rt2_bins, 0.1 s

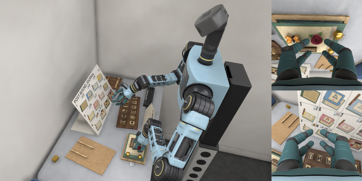R 483 -82 197, 71 27 -65, 36 -93 0, 16, tips 19 -16 131, 19 16 131, -19 16 131, -19 -16 131. L 286 122 60, 30 0 -95, -1 100 0, 36, tips 19 26 131, 19 -26 131, -19 -23 131, -19 23 131. Base. Camera 254 830 1083, 9 -76 -64, -98 -19 9

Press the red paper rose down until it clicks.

0 128 128 128 128 128 128 217 128 128 128 128 128 128 128 128 128 128 128 128 128 128 130 128 128 128 178 128 128 128 128 128 128 128 128 128 128 128 128 128 128 128
